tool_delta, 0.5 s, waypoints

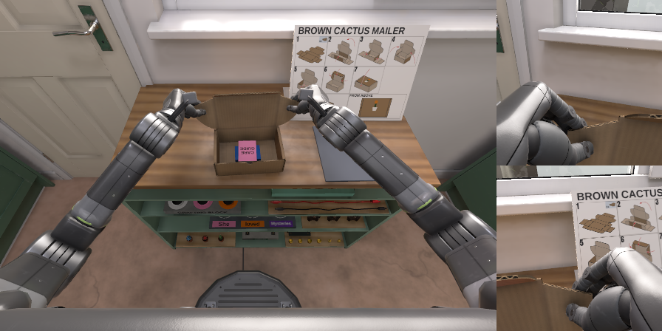R 126 450 509, -52 71 48, 42 -27 87, 0, tips 15 39 124, 21 53 125, 4 55 125, -13 56 122, -27 52 109. L -137 450 496, 48 71 52, 50 27 -82, 3, tips 15 -35 125, 21 -52 126, 4 -53 124, -12 -54 121, -28 -51 109. Base. Head 0 55. Camera 1400, 0 83 55, 100 0 0

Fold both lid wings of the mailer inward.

R502487494494500522499t502514494i499495498m500497499r501495498l500500500 L501513496506500478497t502484494i500506497m500503498r500502499l500500500 B500500500
